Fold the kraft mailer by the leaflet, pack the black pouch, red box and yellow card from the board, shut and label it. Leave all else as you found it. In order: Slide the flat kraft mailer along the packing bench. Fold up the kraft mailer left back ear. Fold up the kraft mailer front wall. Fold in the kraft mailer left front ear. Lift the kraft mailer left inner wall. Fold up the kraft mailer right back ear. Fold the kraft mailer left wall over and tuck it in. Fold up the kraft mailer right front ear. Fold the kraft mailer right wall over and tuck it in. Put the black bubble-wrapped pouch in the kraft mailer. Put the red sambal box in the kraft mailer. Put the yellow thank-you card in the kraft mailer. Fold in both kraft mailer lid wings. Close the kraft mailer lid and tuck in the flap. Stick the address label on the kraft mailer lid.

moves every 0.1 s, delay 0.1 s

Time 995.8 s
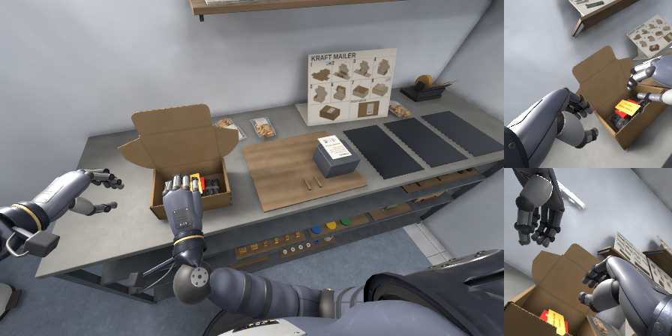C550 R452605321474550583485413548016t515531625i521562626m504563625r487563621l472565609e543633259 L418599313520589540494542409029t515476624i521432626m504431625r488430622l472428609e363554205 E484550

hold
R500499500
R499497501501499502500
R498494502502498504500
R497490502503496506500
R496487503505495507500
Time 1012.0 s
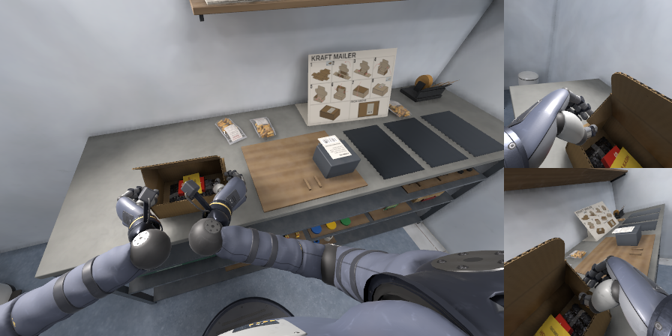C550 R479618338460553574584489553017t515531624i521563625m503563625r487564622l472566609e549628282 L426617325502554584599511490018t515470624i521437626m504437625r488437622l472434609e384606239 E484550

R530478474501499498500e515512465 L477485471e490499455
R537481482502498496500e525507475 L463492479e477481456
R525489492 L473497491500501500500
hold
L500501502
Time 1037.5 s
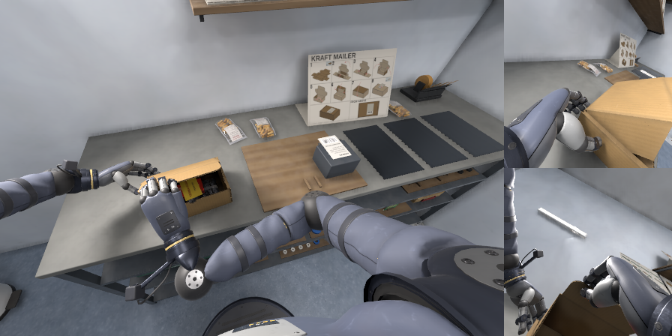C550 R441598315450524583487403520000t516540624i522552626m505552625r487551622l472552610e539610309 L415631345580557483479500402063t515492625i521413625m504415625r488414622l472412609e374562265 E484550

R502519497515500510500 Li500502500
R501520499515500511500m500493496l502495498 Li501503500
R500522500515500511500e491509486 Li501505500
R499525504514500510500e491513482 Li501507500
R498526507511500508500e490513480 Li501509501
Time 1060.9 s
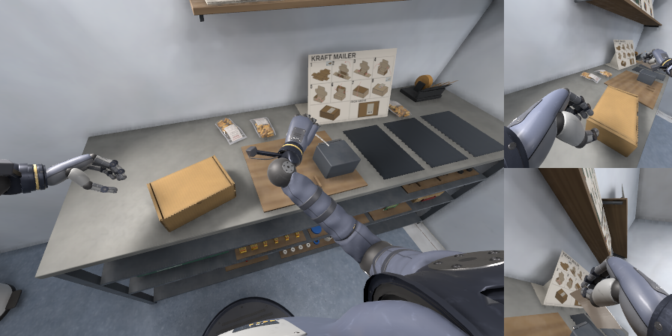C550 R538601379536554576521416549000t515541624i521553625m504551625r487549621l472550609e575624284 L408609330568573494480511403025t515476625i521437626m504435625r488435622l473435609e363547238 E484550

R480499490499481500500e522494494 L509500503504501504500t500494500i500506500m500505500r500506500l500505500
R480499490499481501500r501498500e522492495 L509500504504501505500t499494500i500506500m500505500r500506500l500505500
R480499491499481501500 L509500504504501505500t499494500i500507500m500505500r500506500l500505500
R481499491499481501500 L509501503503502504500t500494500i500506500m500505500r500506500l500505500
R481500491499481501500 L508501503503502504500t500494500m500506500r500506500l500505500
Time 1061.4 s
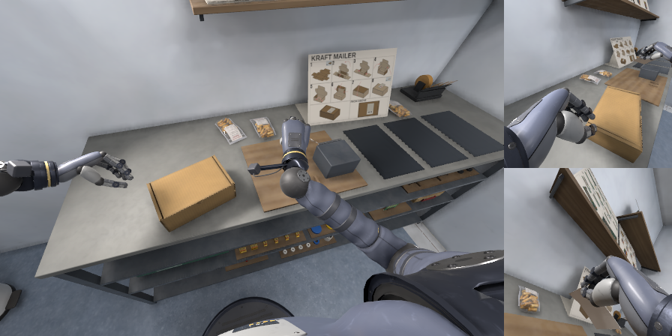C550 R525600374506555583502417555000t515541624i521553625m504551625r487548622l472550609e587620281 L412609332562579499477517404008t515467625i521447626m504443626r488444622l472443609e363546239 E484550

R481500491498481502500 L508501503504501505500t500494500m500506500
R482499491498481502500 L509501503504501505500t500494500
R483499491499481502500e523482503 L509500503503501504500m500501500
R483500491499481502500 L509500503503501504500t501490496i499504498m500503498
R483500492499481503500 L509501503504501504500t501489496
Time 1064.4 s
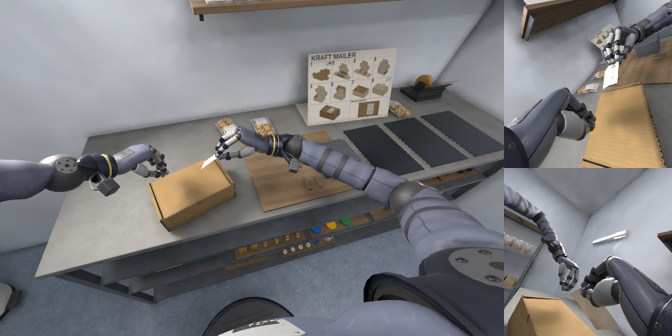C550 R477602348413546481452413513000t515541624i521553625m504551626r487548622l472550609e591598308 L434612341527594522456532416000t514461624i521452625m504451625r488449622l473447609e372532257 E484550

hold
L500500500
Li500498500
hold
R496500498500496501500 L502500501501500501500
R489501495499488503500 L506501502502501503500
R483502494498483503500 L508501503503501504500i501498500
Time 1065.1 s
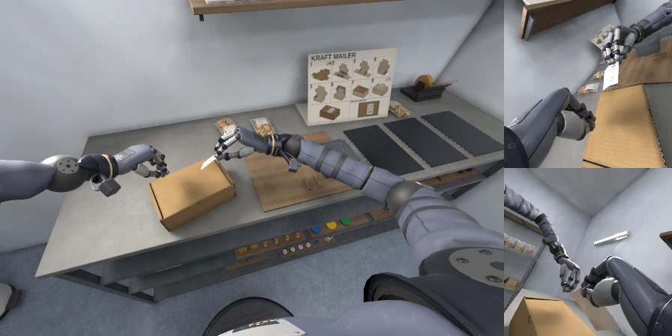C550 R475602348413545477452413510000t515541624i521553625m504551626r487548622l472550609e589598309 L434613342526594523455533417000t514461624i521452625m504451625r488449622l473447609e372532257 E484550

R481503494498481503500 L508502503503501504500t500496498
R481505492499481503500 L509501503504501504500
R481507491499481503500 L509501503504502505500i500498500
R485515491499484503500 L507500502503501504500t501497499i500498500
R491528493499489502500 Li500498500
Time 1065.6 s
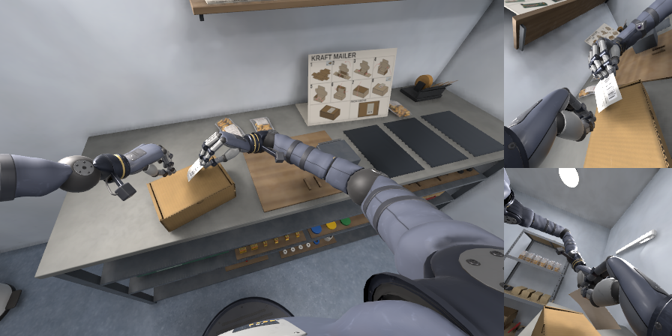C550 R466604342425538447457410497000t515541624i521553625m504551626r487548622l472550609e569598318 L439613344519594529450534420000t514461623i522452625m504451625r488449622l473447609e376528263 E484550

R497533493
R502530492500498500500
R504525493
R504521494
R502515496
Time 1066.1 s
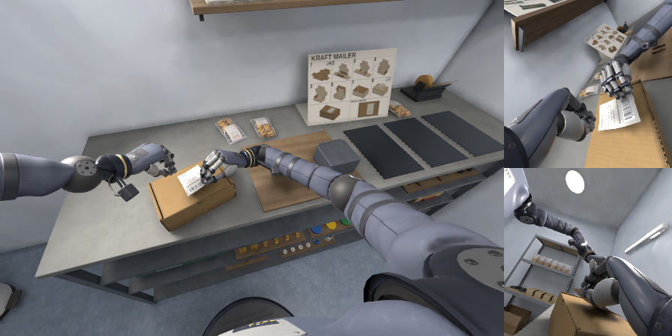C550 R466621338428537441458409494000t515541624i521553625m504551626r487548622l472550609e558603316 L439613344518594529450534420000t514461624i521452625m504451625r488449622l473447609e377527264 E484550

R501507498
hold
hold
Rt498510496m500499499r501497498
hold
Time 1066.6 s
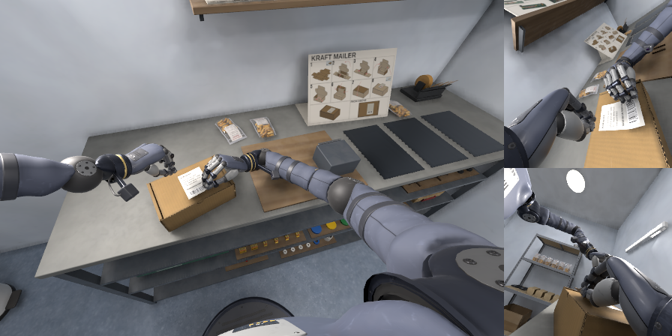C550 R466623337428537441458409494000t515541624i521553625m504551626r487548622l472550609e558604315 L439614344518594529450534420000t514461624i521452625m504451625r488449622l473447609e377527264 E484550

hold
R502500501
R503500502
R502499502
Rt499510496r500499499
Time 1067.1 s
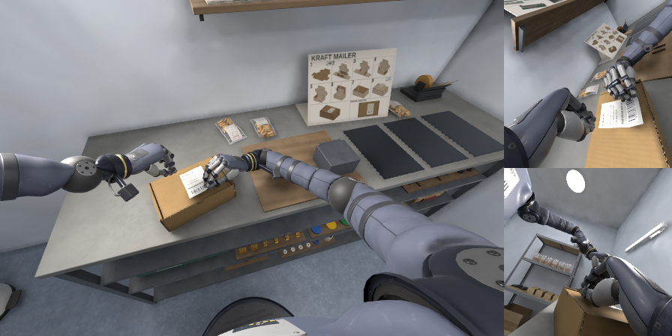C550 R467623338428537441458409494000t515541624i520553625m504551625r488547621l472550609e558604315 L439614344518594529450534420000t514461624i521452625m504451625r488449622l473447609e377527264 E484550

R500500500
hold
L502501502500501500500
L512506509500505500500
L522511517500509500500
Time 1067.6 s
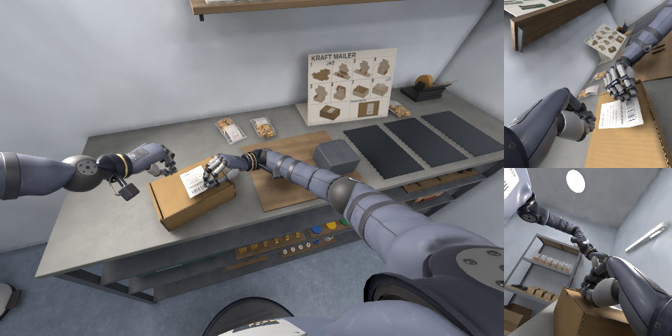C550 R467623338428537441458409494000t515541624i520553625m504551625r487547621l472550609e558604316 L440614345519594529449534421000t514461624i521452625m504451625r488449622l473447609e377527265 E484550

L526513522500510500500
L526514522500509500500
L518515514500506500500
L509515506500503500500
L503514502
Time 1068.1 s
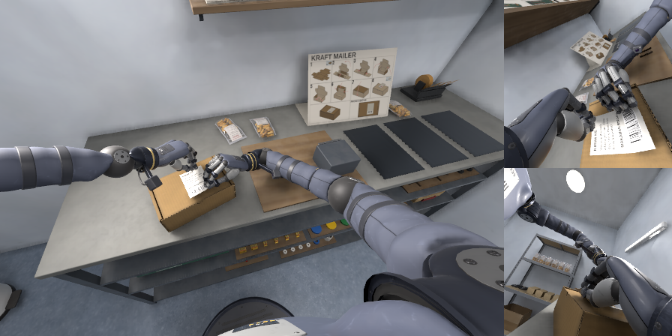C550 R467623338428537441458409494000t515541624i520553625m504551625r487547621l472550609e558604315 L452622354522594525437533430000t514461624i521452625m504451625r488449622l473447609e382540275 E484550

L500513499
L499504492
L498497486t501491498i500501499m500502500
L499500486t502487495i500504498m500503499
L499506489t501495499i500499500m500501500
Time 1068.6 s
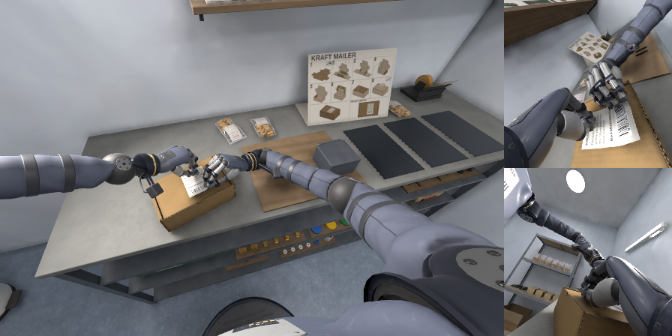C550 R467623338428537441458409494000t515541624i520553625m504551625r487548621l472550609e558604315 L452624351522594525437534430000t514460623i521452625m504451625r488449622l473447609e381543274 E484550

Ri500492497r501499500 L499507493t501498499i500497500m500499500
L500504497500501500500t501500500
Lt502488495i500505497m501504498
L500504499t504476487i499512493m501508496
Rt499508497i500494498 Lt505470482i499515491m501510495
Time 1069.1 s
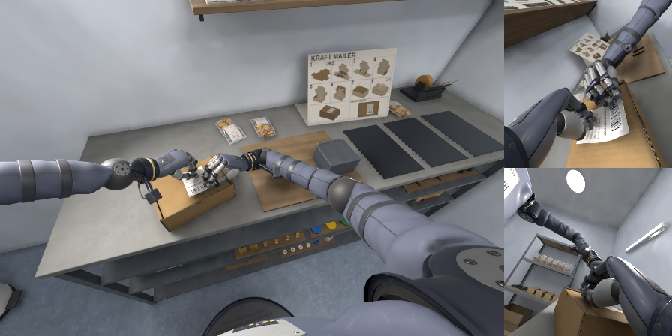C550 R467623338428537441458409494000t515541624i521553625m504551625r488548621l472550609e558604316 L452626349523594526437534431000t513457622i522452625m504450625r488449622l473447609e380544273 E484550

R500499500t500503499i500498499m500499500r500499500 Li497512492
Rt500499500i500501500m500501500r500501500l500501500 Lt503482489i499506496m500508496
R500499500t500498500i500502500m500503500r500503500l500503500 Lt504490494i504502499m500506497
R500498501t500497500i500504500m500504500r500504500l500504500 Lt503499499i504498502m500504499
R500498501t500496500i500505500m500505500r500505500l500505500 Lt500508502i501492504m500502500
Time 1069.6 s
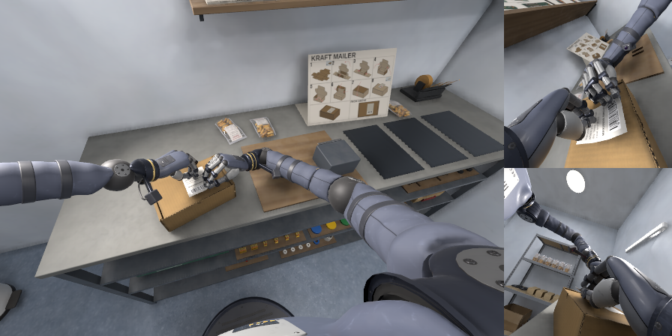C550 R467622338428537441458409494001t514538624i522555625m504554625r488551621l472552609e558604316 L452626348523594526437534431000t512452619i523455623m503448625r488449622l473447609e379544273 E484550

R500498500t501489500i500509500m500511500r500510500l500515500 Lt500508502m500501500
R500498500t501488500r500508499l500512500
Rt501489500r500509500 Li500499500
Rt500493500r500507501l500503500 Lt501489496i499508497m501504498
Lt503476489i497515493m501508496
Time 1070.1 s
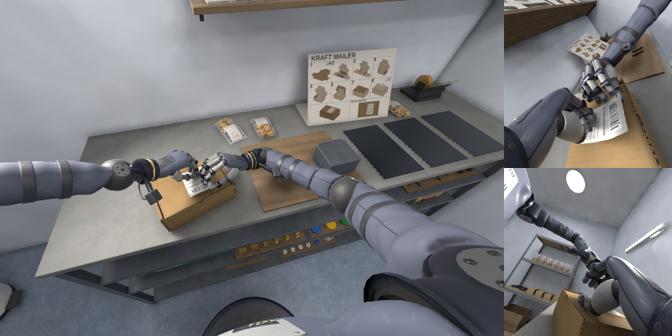C550 R467622338428537441458409494023t515526624i522564625m504564625r488562621l472566609e559603316 L452626349523594526437534431000t513458620i524448626m503449625r488449622l473447609e380544273 E484550

Lt505470485i497517492m501510495
Rt500499500
Rt500501500 Lt504481489i497511494
Lt507482490i501514493
Rt500502500
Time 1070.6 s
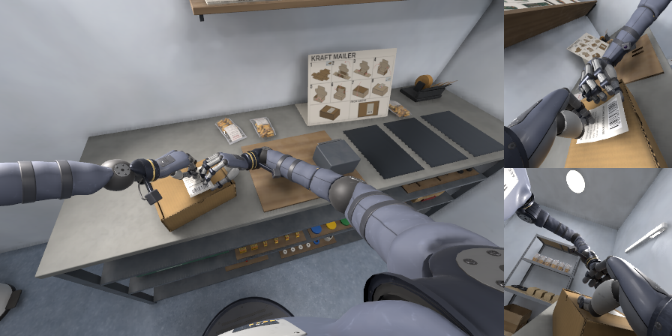C550 R467622338428537441458409494025t515524624i522564625m504565625r488565622l472567609e559603316 L452626348523594526437534431000t511445617i519455623m501449625r488450622l473447609e379544273 E484550

R501500501
R504499504t500504500 Lt506485493i500512494m503509496
R508499507 Lt504493497i501507495m503507497
R510500509 Lt503500501i502503498m503505498
R511500510 Lt501508504i501499501m502503499
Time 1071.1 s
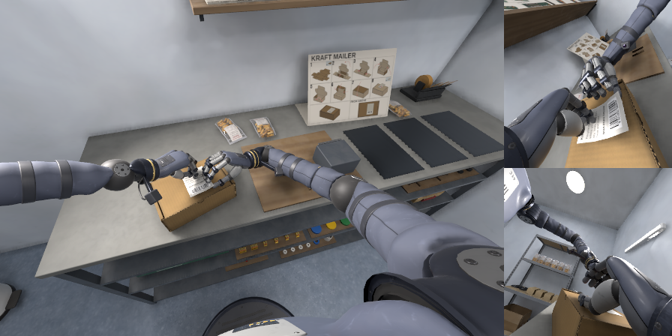C550 R469621340428537441458409494021t515528624i522564625m504565625r488565622l472567609e559603316 L452626349523594526437534431000t514444618i522455622m503449625r488450622l473447609e380544273 E484550

R516497514 Lt499513505i500495503m501501500
R522491518 Lt498512504i500497502m500501500
R523480519 Li501498501
R520472517 Lt498512503i501498501
R512480510 Lt497511503i501498501
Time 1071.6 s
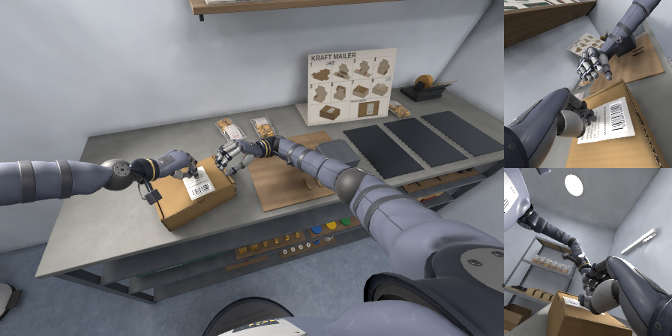C550 R479615349428537441458409494021t515529624i522564625m504565625r488565622l472567609e562599319 L452626349523594526437534431000t514447618i523452625m503450625r488450622l473447609e379544273 E484550

Lt497511503i501497501
Li502497501
Lt496511503
Li502496502
hold
L501500496
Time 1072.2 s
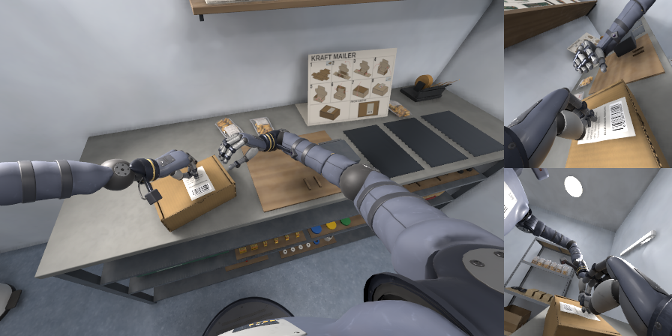C550 R481612350428537441458409494021t515529624i522564625m504565625r488565622l472567609e564597320 L452626349523594526437535431000t514448617i524453625m503450625r488450622l473447609e379544273 E484550

L502495490i502496501
L503496488t495510503e502487500
L503503490e502494501
L505504490e502498502
L507497488
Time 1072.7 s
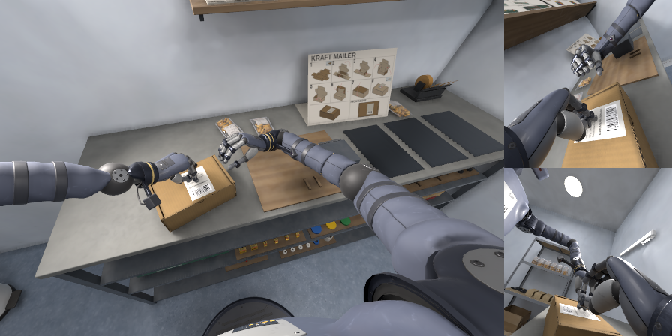C550 R481611350428537441458409494021t515529624i522564625m504565625r488565622l472567609e564597320 L453625344523594526437534431000t514450617i525453625m504451625r488450622l473447609e380541273 E484550

L508496488500499500500t495509503
L507504489
L507505490
L507498489
L507496489
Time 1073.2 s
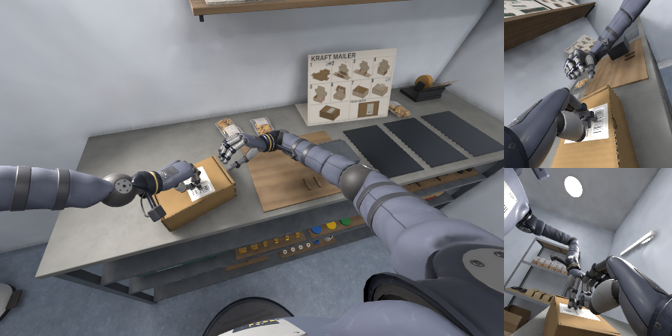C550 R481612350428537441458409494021t515529624i522564625m504565625r488565622l472567609e564597320 L457627338523594526437534430000t514450617i525453625m504452625r488450622l473447609e381538274 E484550

L507503490e498506499
L505508493
hold
hold
hold
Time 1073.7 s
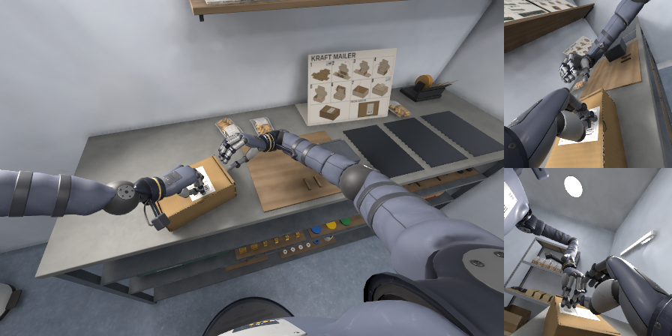C550 R481612350428537441458409494021t515529624i522564625m504565625r488565622l472567609e564597320 L460627334522594526438535430000t514450617i525453625m504451625r488450622l473447609e381538274 E484550

R500500500 L496486497499499500500t495508502i503494502
L490471495499496500500t495514503i503491503m500494501r499495500l499496501e495476485
L479473492500491500500t495523504i503482504m500489501r500490500l499488501e488480476
L468484487500487500500t495527504i501480504m499481502r500480501l500486500e481491468
L463489486500485500500t498519502i500487501m501488499r500486500e478498464
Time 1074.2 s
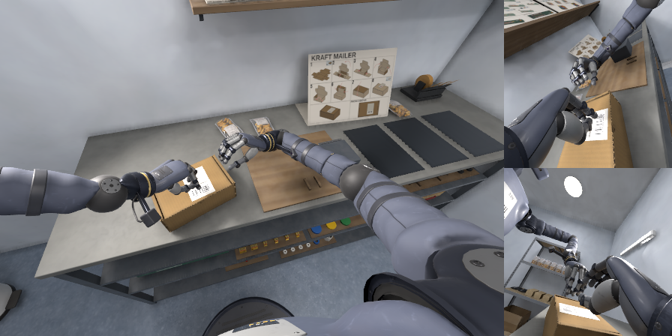C550 R481612350428537441458409494021t515529624i522564625m504565625r488565622l472567609e564597320 L452617331520594528445534424008t510466620i527441628m503444625r488442622l472439610e376530264 E484550

L462492486500484500500t501509502i498494500m501490500r500491499l501493499e480502463
L463493486500484500500t502502502i498495499l500494500e481504461
L463493486500484500500t503499501i499494498l500496500e483506460
L463491486500484500500t502499501i499496498e485509458
L466493487499485500500t502499501i498496498e486513458
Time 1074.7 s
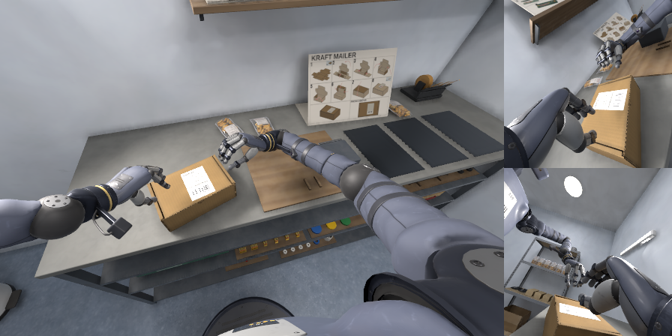C550 R481612350428537441458409494021t515529624i522564625m504565625r488565622l472567609e564597320 L434613325512594533468535412032t511478622i525433629m504431626r488430621l472428609e367532246 E484550

L479496492499491500500i498497499
L493498498500497501500
Lt501499501i499500499
hold
hold
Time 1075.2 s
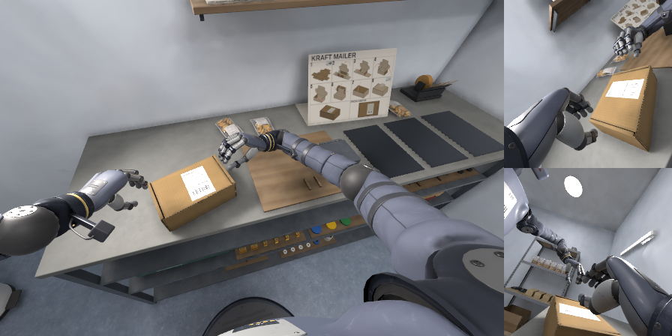C550 R481612350428537441458409494021t515529624i522564625m504565625r488565622l472567609e564597320 L424611321507594533480534408032t514477624i522430626m504430626r488429621l473428609e363535234 E484550

Lt501500500i499500499
L500500499t501500500
hold
hold
hold
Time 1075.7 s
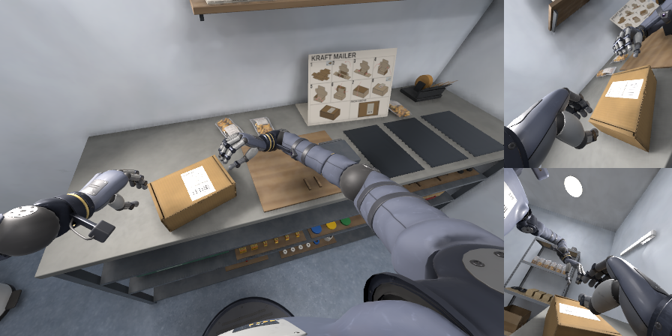C550 R481612350428537441458409494021t515529624i522564625m504565625r488565622l472567609e564597320 L424611321507594533480534408032t515477624i521430625m504430626r488429621l473428609e364536234 E484550

hold
R511492496500507500500t500491500i499510500m500509500r500509500l500510500 L492494494t500509500i500491500m500491499r500491500l500491500
R522483492500514500500t500484500i499516500m500515500r500511500l500513500 L484489488t500510500i500490500m500489499r500490500l500489500
R528479488501516500500m500513500r500511500l501512499 L482486484m500491500
R527478487500516500500i500507500r500508500l501507499 L483486484
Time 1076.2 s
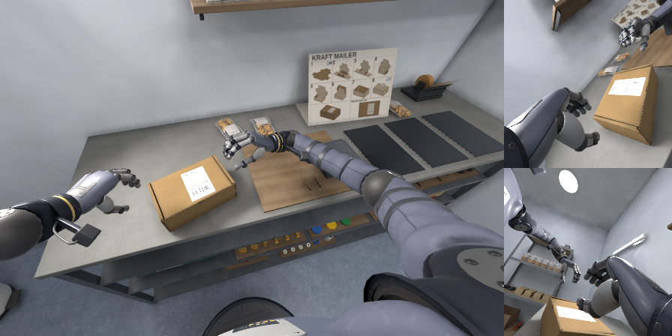C550 R488606348420537453458409501047t515516624i521578625m504578625r488576622l472579609e583597313 L418607317507594533481534408050t515485624i521421625m504420625r488420621l473418609e361541221 E484550

R525480489500516500500l500504500 L482487486
R524481491500516501500m500501500 L481488488
R525481490500516501500 L482488487
R524481490500514501500 L484488487e507528468
R515488493500509500500 L490492491e505514482
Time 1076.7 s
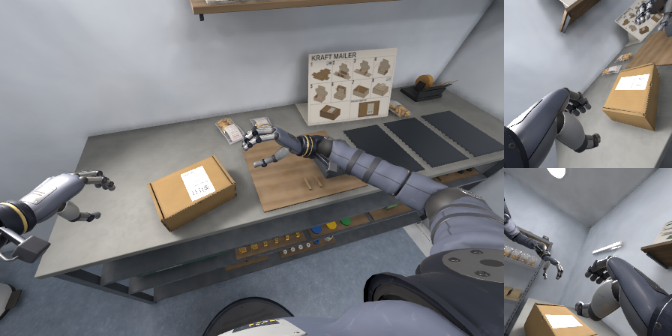C550 R501596343410537477459409512052t515513624i521580625m504580625r488581622l472583609e605593300 L410601310507594534481534408052t515487624i521420625m504419625r488420621l473417609e363553203 E484550

hold
R499501502499500501500
hold
hold
hold
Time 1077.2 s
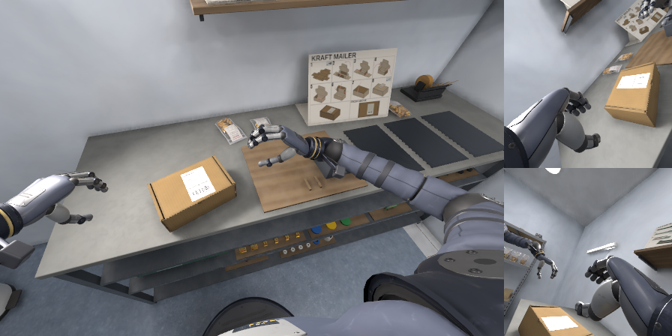C550 R503595342409537482461409515052t515513624i521580625m504580625r488581622l472583609e610591295 L408600309507594533480534408052t515487624i521420625m504419625r488420621l473417609e364557198 E484550

R500499498 L501499499
L501500500
R500500500 L501500500
hold
hold
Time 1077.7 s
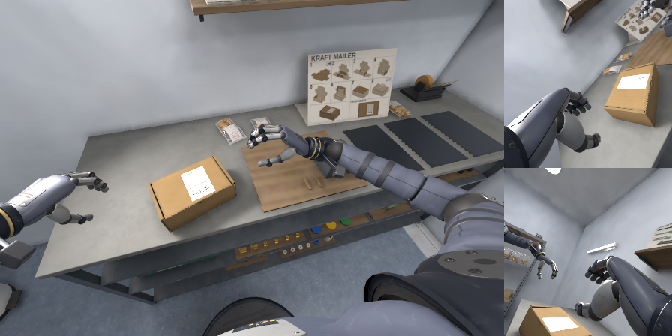C550 R503594342409537481461409515052t515513624i521580625m504580625r488581622l472583609e610591295 L408600308507594533480534408052t515487624i521420625m504419625r488420621l473417609e364557198 E484550

hold
hold
hold
hold
hold
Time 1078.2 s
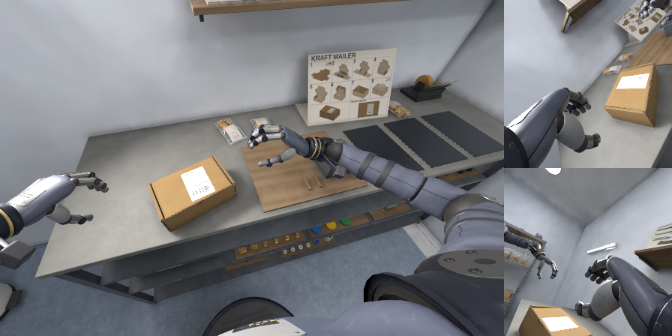C550 R503594342409537481461409515052t515513624i521580625m504580625r488581622l472583609e610591295 L408600308507594533480534408052t515487624i521420625m504419625r488420621l473417609e364557198 E484550

hold
hold
hold
hold
hold
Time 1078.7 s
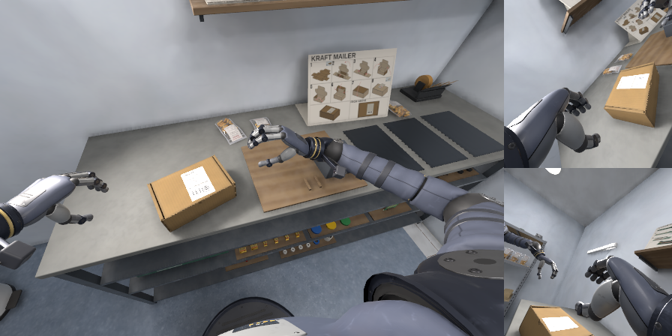C550 R503594342409537481461409515052t515513624i521580625m504580625r488581622l472583609e610591295 L408600308507594533480534408052t515487624i521420625m504419625r488420621l473417609e364557198 E484550

done
